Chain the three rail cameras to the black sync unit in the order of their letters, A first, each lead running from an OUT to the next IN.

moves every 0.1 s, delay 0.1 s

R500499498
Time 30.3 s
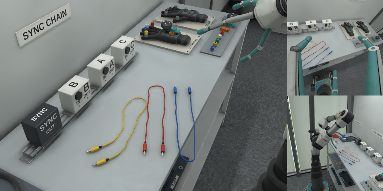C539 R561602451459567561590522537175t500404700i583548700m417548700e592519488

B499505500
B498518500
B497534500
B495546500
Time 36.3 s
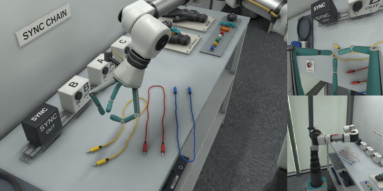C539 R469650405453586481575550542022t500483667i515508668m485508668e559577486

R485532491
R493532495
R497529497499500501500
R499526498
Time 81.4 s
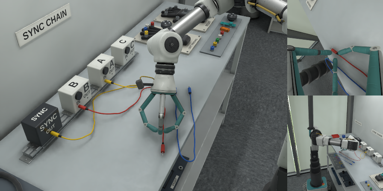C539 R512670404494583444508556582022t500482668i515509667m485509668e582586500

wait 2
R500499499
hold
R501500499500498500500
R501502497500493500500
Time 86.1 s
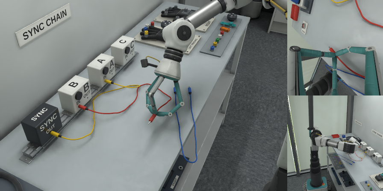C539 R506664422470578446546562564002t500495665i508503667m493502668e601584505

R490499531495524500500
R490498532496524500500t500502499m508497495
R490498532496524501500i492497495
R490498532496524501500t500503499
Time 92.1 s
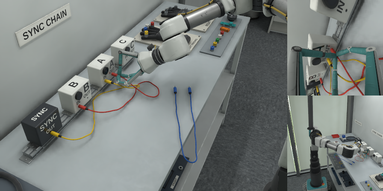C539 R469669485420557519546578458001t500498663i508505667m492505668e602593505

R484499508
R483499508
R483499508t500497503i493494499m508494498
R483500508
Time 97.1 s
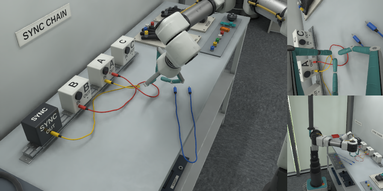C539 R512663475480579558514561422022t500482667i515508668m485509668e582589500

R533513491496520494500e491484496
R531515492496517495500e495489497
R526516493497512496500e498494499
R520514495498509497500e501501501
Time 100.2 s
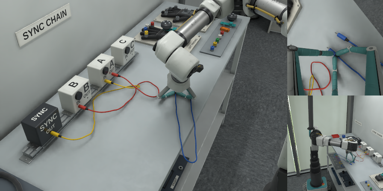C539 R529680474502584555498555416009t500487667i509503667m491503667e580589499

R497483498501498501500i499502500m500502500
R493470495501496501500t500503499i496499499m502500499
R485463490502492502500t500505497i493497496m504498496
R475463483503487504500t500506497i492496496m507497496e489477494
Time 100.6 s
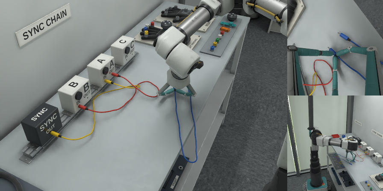C539 R528675473500584555499555416008t500488667i509505667m492504667e581587499

R465469478504483505500t500505498i492496496m508496496e483478492
R460479474504479506500t500503499
R457487473504478507500t500503499i492496496
R456493473504477508500m509497495
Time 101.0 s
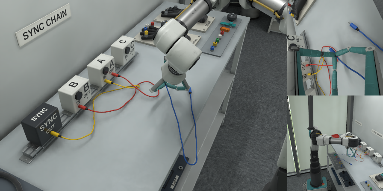C539 R516666467485581557512558420003t500493664i508503667m492503667e575581497

R455496473504476508500i491497495
R455497474504476508500t500502500i491497496e486496491
R455497474503476508500e491496495
R455497474502476508500e493497495
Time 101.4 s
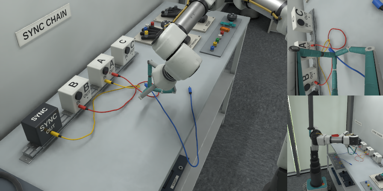C539 R500664459463576553527563427002t500494664i508502667m492502667e569579493

R455498474501476508500m509497495e496499497
R455498475501476508500
R454498476501476509500
R454499478500477509500
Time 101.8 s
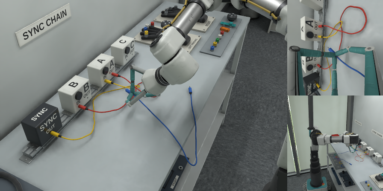C539 R484664450444572542539567437002t500494664i508502668m492502668e566578491

R456502482500478508500e502506501
R458505487500480507500e503508502
R461508493500483506500e504508504
R466512499500486505500e504509504
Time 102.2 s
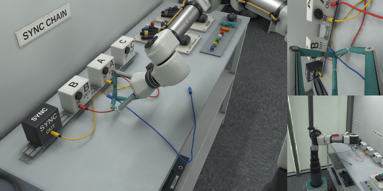C539 R468664444430566527547571448002t500494664i508502668m492502668e565580491

R473512504500490504500
R480511506500493503500
R487508504500495502500
R493505502
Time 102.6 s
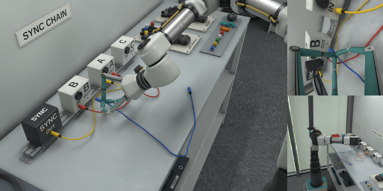C539 R459668444425563519550573453002t500494664i508502668m492502668e566583491

hold
hold
hold
hold
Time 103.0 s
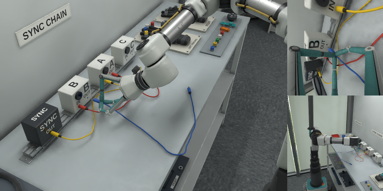C539 R458669445424563518550573454002t500494664i508502668m492502668e566584492

R498498501498501496500
R495496504496501493500
R493496504496501493500
R494497503
R495499501
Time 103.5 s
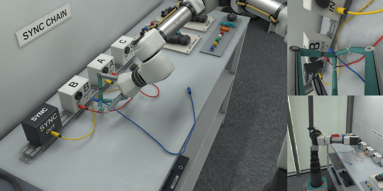C539 R457669446428567517553569451002t500494664i508502668m492502668e566582491

R495500500
R495501499
R496502498
R497501499
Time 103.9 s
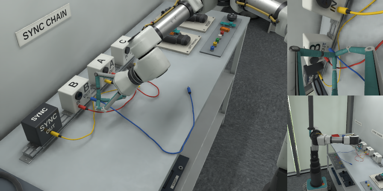C539 R455669447429569516555568451002t500494664i508502668m492502668e565582491

R497500500
R497498501
R497498501e499497499
R497498501
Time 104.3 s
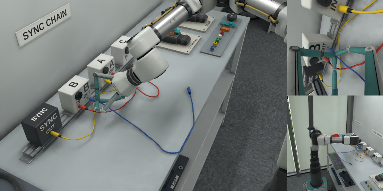C539 R454670447429569516555568451002t500494664i508502668m492502668e565582491

hold
hold
hold
R496498501
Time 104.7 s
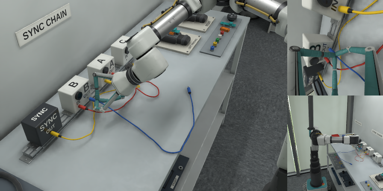C539 R454670447429569516555568451001t500495664i508503668m492503668e564581490

R493498503
R491498504
R490499505
R490499504t500501500i490496495m510496495
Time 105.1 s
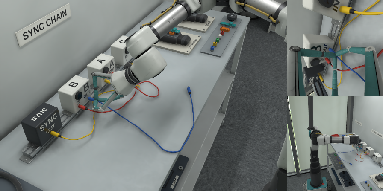C539 R453670447429569516555568451001t500495664i508503668m492503668e564581490

R489498505
R487498506
R486498507
R485498508i490494496
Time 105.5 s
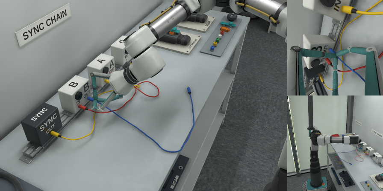C539 R451669448429569516554568451001t500497663i508505667m492505667e563582490

R486499507
R483499508
R482499509
Rt500496503i492493498m507493498
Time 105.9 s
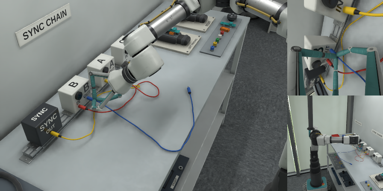C539 R451669449429569516555568450002t500499661i509507665m493507665e563582489

R483500508t500495504i492493499m506493499
hold
R484500508
hold
hold
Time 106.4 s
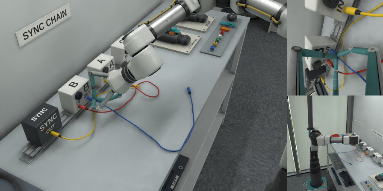C539 R450669449429569515554568451003t500500660i509508665m492507665e563582489

R488500506e498497498
R491500504
R495500502
R498500500
R501500499
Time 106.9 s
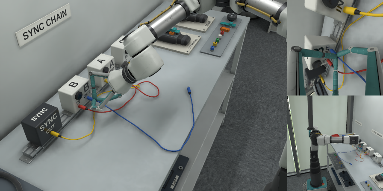C539 R451669449429568516554568451002t500498661i509507666m492506666e563582489

R503500498
R504499497
R504499497
R504499497t500500501i491496496m508497496
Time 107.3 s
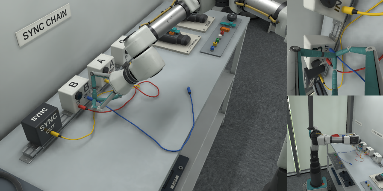C539 R452670448429568516554568451002t500495664i508503668m492502668e563582490

hold
Ri492498496m508498496
hold
Rt500502499i491497495m509497495
Rt500503499i490497494m510497494
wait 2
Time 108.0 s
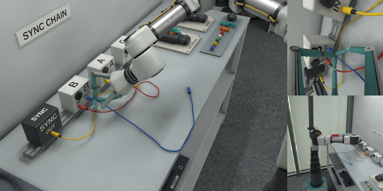C539 R452670448429569516555568451001t500494665i508502668m492502668e564582490

R501499498t500502499i491497494m509497494
Rt500498501i496501497m503501497
R500499499t500493502i502504498m497504498
Rt500491503i505505499m495506499
Rt500492503i506506500m495506500
Ri504503501m497503501
R500499498t500499500i501501500m499500500
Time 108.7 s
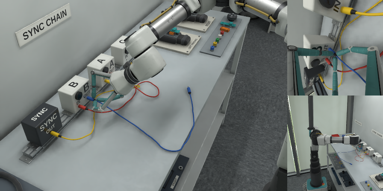C539 R452670448429569516554568451014t500486667i512506667m488507667e564582490

hold
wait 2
R505490497500502500500t500497500i502501500m498502500
R512482495500504499500e503487501
R524474495500508498500t500498500e506481502
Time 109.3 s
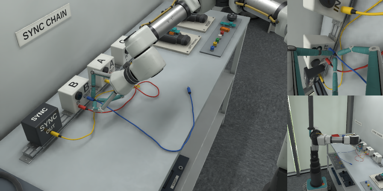C539 R452669448429569516554568450018t500485667i513508667m487507667e564582490

R537472497501513496500e508478503
R548478502501517495500e509482503
R555485507501521493500e508485503
R558493510501523493500e505490501
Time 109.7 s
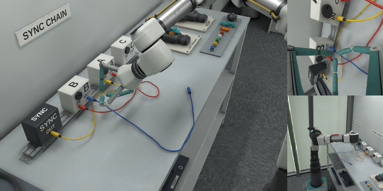C539 R462661448434571524550566444022t500482668i515509667m485509667e566575491

R558497512501523493500e504494500
R559500513501523493500e506496503
R559501514501524492500e505498503
R560501515501524492500e507499505
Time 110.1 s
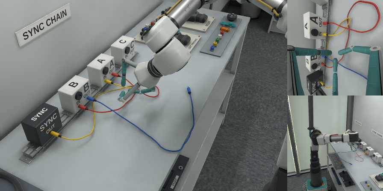C539 R482660453447575540540563433022t500482668i515509667m485509667e568572491

R560501515500524492500e510500507
R562502516499523492500e514502507
R562502517499523492500e517502510
R563503517499524492500
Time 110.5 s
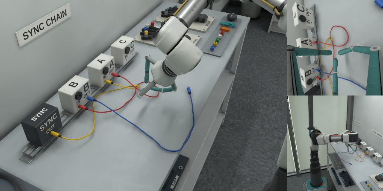C539 R503661459465579551526560424022t500482668i515509667m485509667e571572493

R562504517499523493500
R559506517498523493500
R556509515498521494500
R549513513498518494500
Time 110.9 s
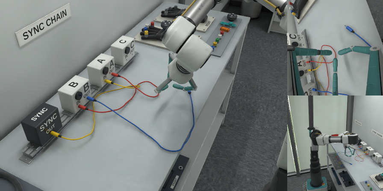C539 R524663465485582556510557419022t500482668i515509667m485509667e577574497

R541516510499514495500e520511510
R530516507499511496500
R521513505
R512509503500504499500
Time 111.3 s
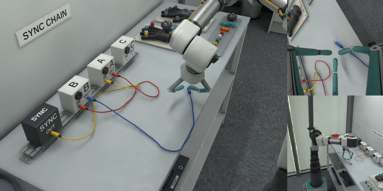C539 R539668469499583555499555417022t500482668i515509667m485509667e584578500

hold
R503501499
hold
hold
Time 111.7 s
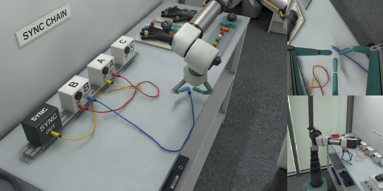C539 R542671471502583555496555417022t500482668i515509667m485509667e585579501

hold
R501504502500498500500
R501509505500495500500
R502515507500494499500
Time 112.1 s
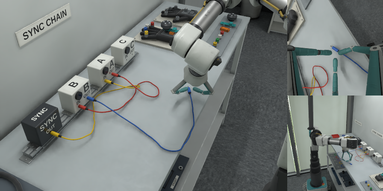C539 R542671471502583555497555417022t500482668i515509667m485509667e585580501

R502517507500494500500
R502517505500495500500
R502515503
R501512500
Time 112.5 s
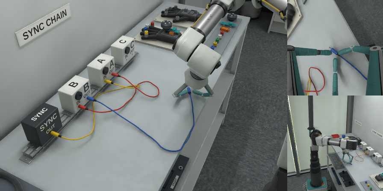C539 R543677473498584555503555416022t500482668i515509667m485509667e588582502

R501509499
R500505499
hold
hold
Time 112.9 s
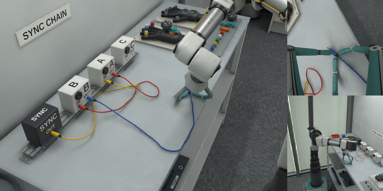C539 R543680474498584555503555417021t500482668i515508667m486508666e589584502

R500502499t500503500i498500501m501499501
Rt500505500i496499501m503498501
R500503499t500505500i496499501
Rt500505500i496499501m504499501
